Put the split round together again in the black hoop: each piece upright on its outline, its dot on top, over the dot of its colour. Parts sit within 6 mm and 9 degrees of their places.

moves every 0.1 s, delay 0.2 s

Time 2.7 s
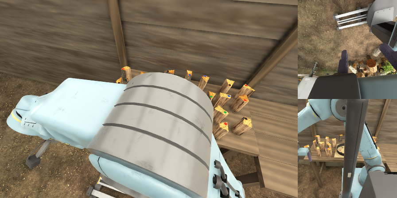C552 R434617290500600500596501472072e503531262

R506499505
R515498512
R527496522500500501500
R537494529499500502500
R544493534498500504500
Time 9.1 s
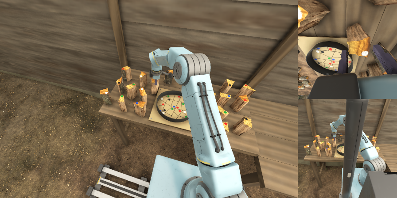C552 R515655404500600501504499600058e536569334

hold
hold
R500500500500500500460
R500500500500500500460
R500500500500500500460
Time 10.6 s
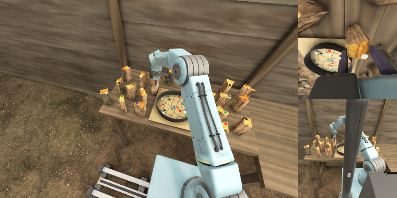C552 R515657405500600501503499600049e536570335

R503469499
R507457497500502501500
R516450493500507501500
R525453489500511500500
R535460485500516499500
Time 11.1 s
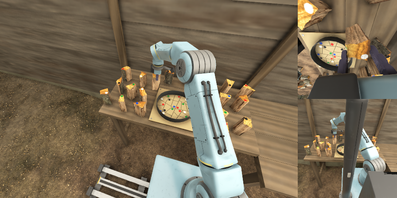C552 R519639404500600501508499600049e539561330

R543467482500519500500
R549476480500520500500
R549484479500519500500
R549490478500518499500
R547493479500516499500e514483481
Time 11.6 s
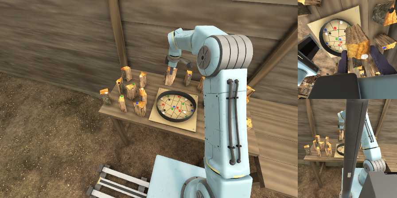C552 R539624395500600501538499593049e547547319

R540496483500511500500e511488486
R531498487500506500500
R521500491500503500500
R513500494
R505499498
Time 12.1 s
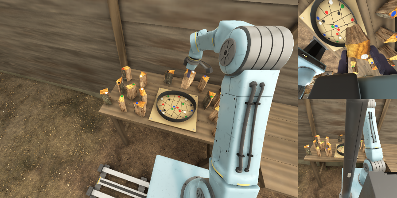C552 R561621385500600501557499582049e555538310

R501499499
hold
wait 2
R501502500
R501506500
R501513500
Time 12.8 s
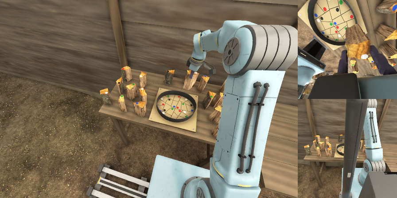C552 R563621384500600501557499582049e557538309

R500518500500500499500
R500523500
R500526500
R500528500
R500531500
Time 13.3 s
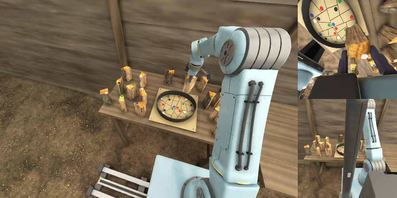C552 R563632384501600501557499582049e557541313

R500530500
R500528500
R501523501
R502521501
R502515501
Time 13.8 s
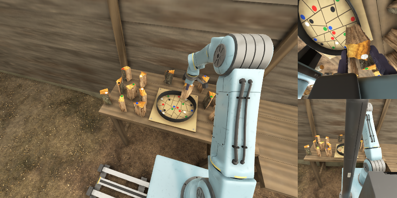C552 R563647384501600500557499582049e558546319

R501509501
R500505501
R500503501
hold
hold
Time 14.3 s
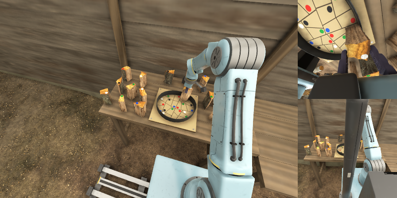C552 R564654384501600500557499582049e558550322

R500500500501500500510
R500500500501500500506
hold
hold
hold
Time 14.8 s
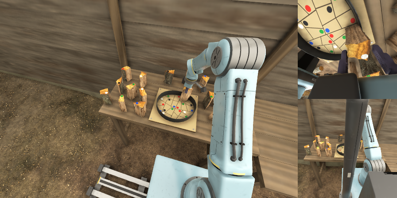C552 R564654384501600501557499582055e559550322

hold
R500499500
R499495499
R499484500
R501474505500502500493
R506475525501512501500
R510485544502524503489
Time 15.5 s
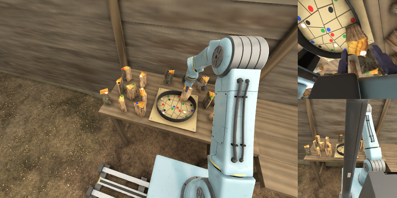C552 R564647385501600501558498581053e558547320

R511494554503535504500
R511498553504542503500
R511501552505544502500
R512503551505542502500
R511503545505532501500
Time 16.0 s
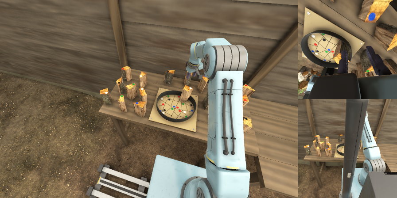C552 R569643409498600507593499535042e558559330

R509504538504521500500
R506505525502511500500
R504505514501504500500
R502503506
hold
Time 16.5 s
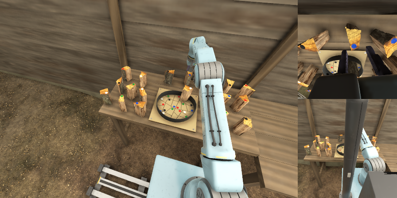C552 R574645429502599513600499492042e559584343

hold
hold
hold
R500506500500502500500
R500514501500503500500
R500520501500502500500
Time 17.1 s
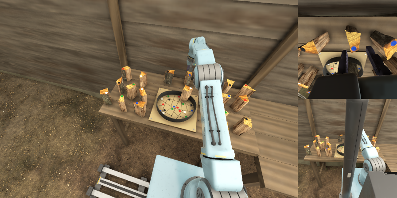C552 R574646430502599514600499491042e559585343

R500522500
R501517499
R501512500
R502506500
R502503500
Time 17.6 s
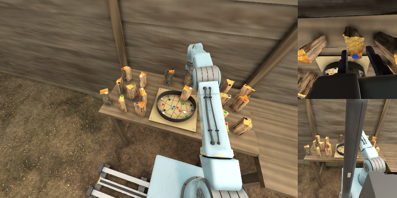C552 R575656430502599514599499489042e559589344

R502500500
hold
hold
R500500500500500500460
R500500500500500500460
R500500500500500500460
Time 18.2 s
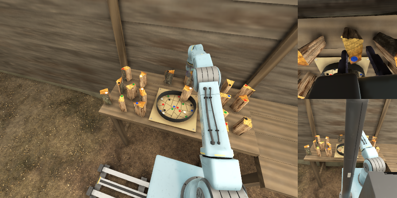C552 R575657430502599514599500489042e559589344

hold
hold
hold
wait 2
R500492500
R500481500
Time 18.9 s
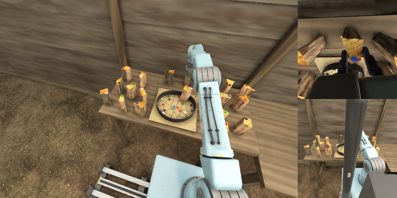C552 R575657430502599514599499489033e559589344

R500463499
R498450497
R495444489500501500500
R491445480500502500500
R487458471500504500500
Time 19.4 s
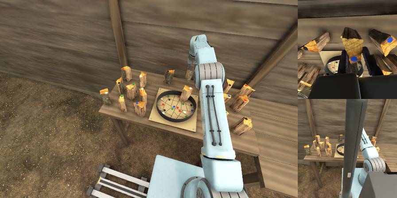C552 R574636427502599514599500488033e558579340

R484470466500506500500e478449471
R482479462499508500500
R480485458500509500500
R479491454500510500500
R476496449499511499500
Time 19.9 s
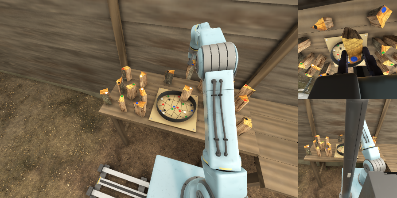C552 R565620409503599514597500476033e548552324

R474499445499512499500
R474501444500513500500
R475502444500513500500
R474502444499511500500
R474502446499510500500
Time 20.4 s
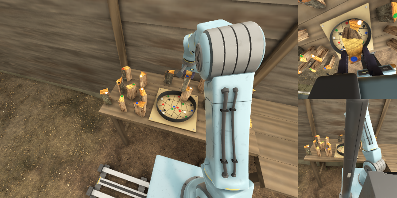C552 R551620379506599513589500454033e537533301

R478502453500507500500
R483502463500503499500
R488501474
R493500485499501500500
R496500493
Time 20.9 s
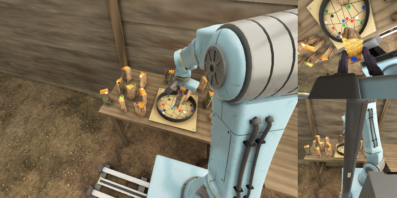C552 R540621356508599512584500445033e535525283

hold
hold
hold
hold
R500502501
R500506501501499500500
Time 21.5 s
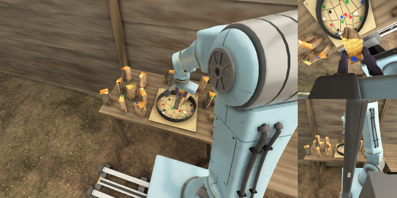C552 R539621354507599511583500444033e535524282

R500513500
R500519499
R500523500
R500525500
R500529500
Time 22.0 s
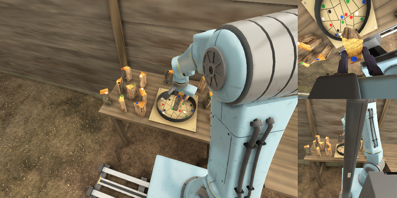C552 R539627354507599512584501445033e534526285

R500530501e489512520
R500530500e490513520
R500528499
R500524498
R500520498
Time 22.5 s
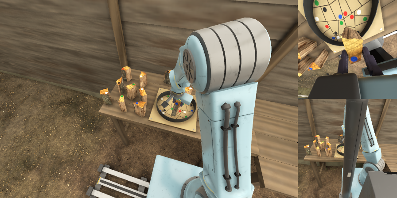C552 R539643355507599512584501445033e529532295

R499514499
R500510499
R500506499
R500503499
hold
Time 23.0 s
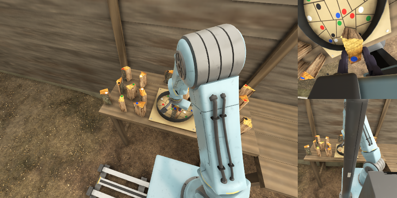C552 R539653354507599512584501445033e528536301

hold
R500500500500500500510
R500500500500500500506
hold
hold
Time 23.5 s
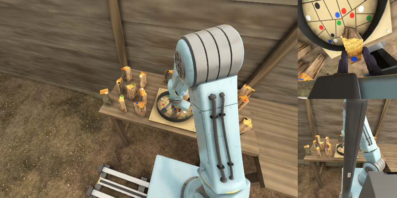C552 R539654354507599512584501445040e528536302

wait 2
R499499501
R499495501
R499484501
R497474504499499500506
R485476519498492500500
R473484536497485501511
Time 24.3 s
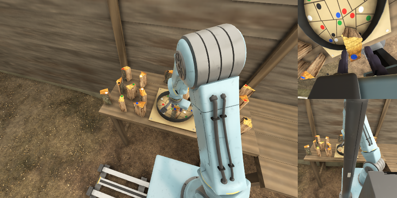C552 R538651354507599512584500445039e528535300

R466493546496477502500
R465499546495471502500
R466502545494469502500
R467503543495470501500
R472504537496478501500
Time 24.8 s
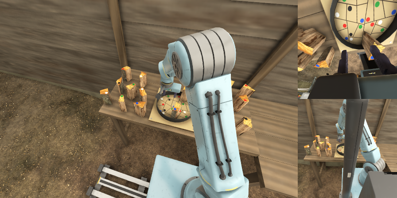C552 R525643373502600507597499476052e527540307

R478505529498486500500
R486506519499493500500
R492506510
R497504505
hold
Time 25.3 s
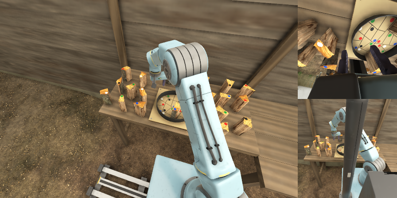C552 R511645391501600500599499512052e525555322

hold
hold
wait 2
B501506500
B501516500
B500529500
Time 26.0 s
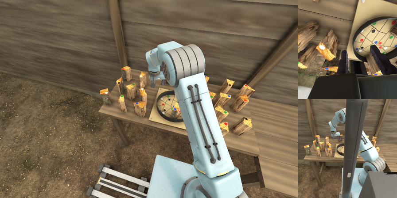C552 R511646392500600501599500512052e525556322

B500540500
B500549500
B500555501
B501559501
B501561500
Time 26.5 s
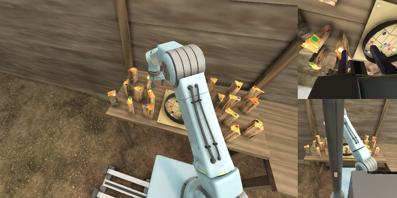C552 R511646392500600501599500512052e525556322

B500561500
B500558501
R500500500 B501554501
B501546500
B500538500
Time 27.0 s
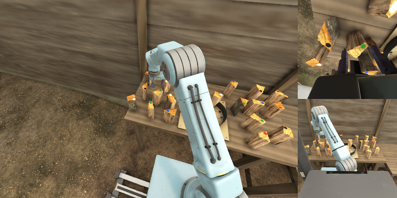C552 R511646392500600501599500512052e525556322

B500527500
B500516500
hold
hold
hold
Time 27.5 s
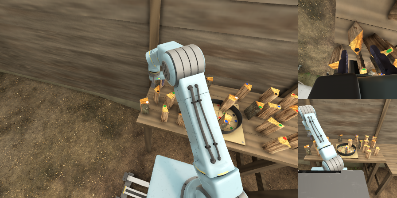C552 R511646392501600500599499512052e525556322

hold
hold
hold
R500507502500503500500
R499514503500505500500
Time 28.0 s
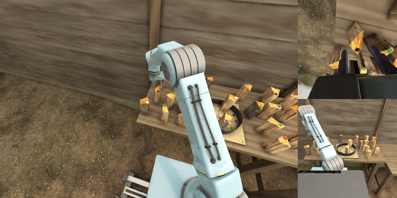C552 R511646392500600501599500512052e525556322

R499520502
R500521500500501500500
R502517500
R502512500
R502506500
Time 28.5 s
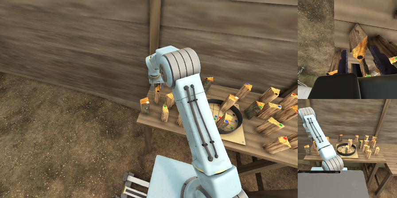C552 R511655393500600500600500507052e524561325

R502502501
hold
hold
R500500500500500500460
R500500500500500500460
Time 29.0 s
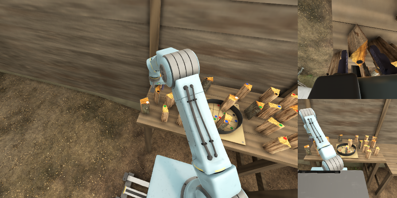C552 R511657393500600500600500507052e524561326

R500500500500500500460
R500500500500500500490
R500500500500500500490
R500500500500500500490
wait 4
R500492500
R500483500
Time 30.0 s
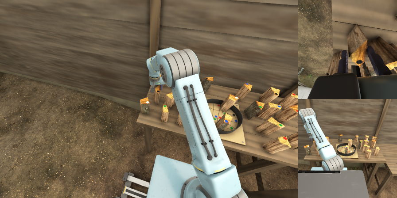C552 R512657393500600500600500507043e524561326

R500467500
R500454500
R501446499
R504444498
R517450491500502500500
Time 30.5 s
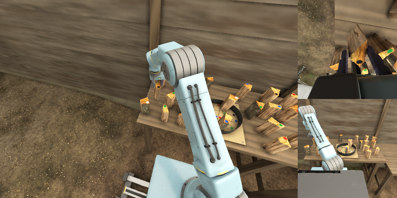C552 R512644393500600501600500507043e525555322

R532459484500504500500
R543474478500508500500
R550485475500512500500
R552494474499516500500
R552499473499520500500
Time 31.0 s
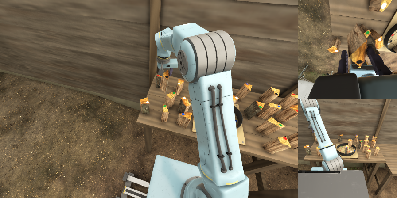C552 R527619385500600501600500498043e536538307

R551501474500522499500
R553501473500523499500
R552501473500523500500
R552502473499523500500e512491487
R551501474499522499500
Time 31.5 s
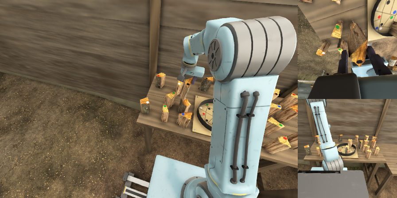C552 R553619371500600501593500463043e544531299

R552501474500523499500
R553501473500523500500
R552501473499522500500
R552502474499522500500
R551501474500520500500
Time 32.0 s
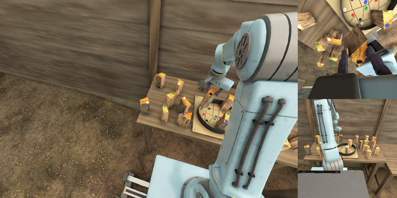C552 R584620354500600500565500424043e554527292

R550501474500516500500
R547501476500512499500
R540501480500507499500
R532501484500504500500
R522500488
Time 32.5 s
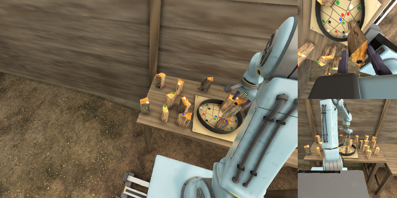C552 R609621341500600500540500408043e561527291

R513500493
R506500497
hold
hold
hold
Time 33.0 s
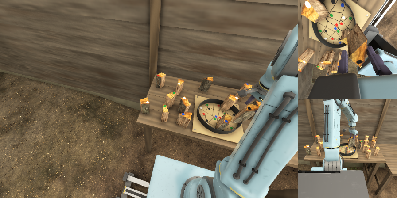C552 R620622335500600500536500407043e567527291

hold
R499502500499500500500
R499506500
R500513500499500501500
R500519500
R500523501
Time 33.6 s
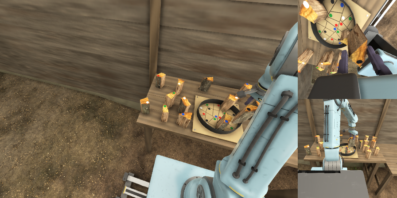C552 R620624336500600500536500407043e567528292

R499526502
R500528502
R500530502
R500529501
R500527500e505513517
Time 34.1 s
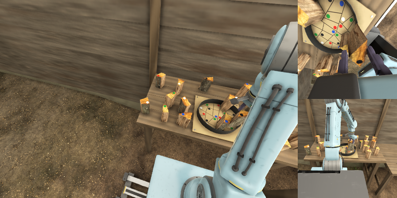C552 R620638336499600499537499407043e570533300

R500525498
R500521497
R500514497
R500509498
R499506498
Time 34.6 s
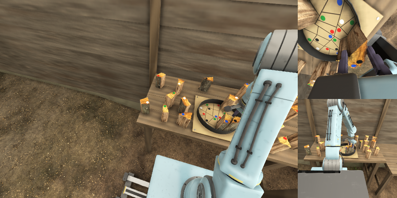C552 R620652336499600499536499407043e574539308

R500504499
hold
hold
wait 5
R501500499500500499510
R501500499500500499506
